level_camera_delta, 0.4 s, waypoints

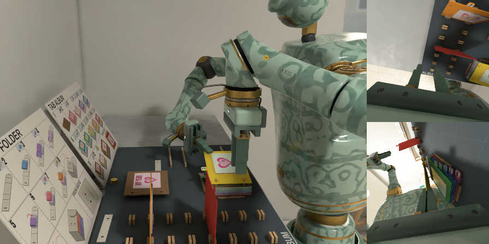R 80 398 1087, 50 23 -84, -2 97 25, 1. L 108 267 662, 0 100 0, -7 0 100, 30. Base. Camera 1266, 0 26 96, 100 0 0

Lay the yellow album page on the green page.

R499510500500500500499 L500500500 B500500500
